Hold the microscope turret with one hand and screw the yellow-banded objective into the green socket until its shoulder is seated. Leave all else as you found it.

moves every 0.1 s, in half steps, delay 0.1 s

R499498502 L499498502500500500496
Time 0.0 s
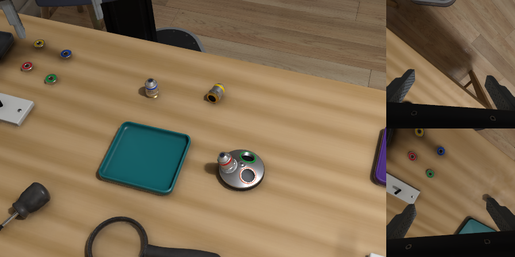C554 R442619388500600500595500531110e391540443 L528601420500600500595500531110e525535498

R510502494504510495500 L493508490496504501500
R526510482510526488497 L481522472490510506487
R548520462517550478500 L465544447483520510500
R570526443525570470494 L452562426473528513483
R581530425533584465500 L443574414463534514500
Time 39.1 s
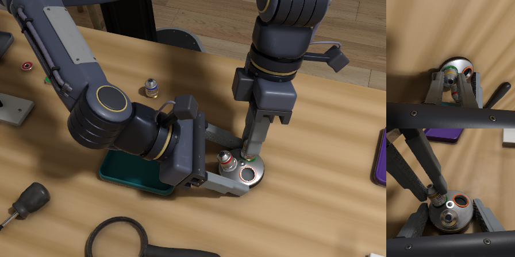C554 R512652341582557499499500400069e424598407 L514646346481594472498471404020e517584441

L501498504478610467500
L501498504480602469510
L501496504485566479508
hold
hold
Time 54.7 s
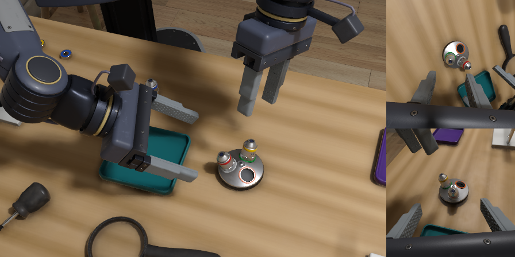C554 R494640343582557499499500400091e408582408 L516629352481594471432466435045e520572448

done
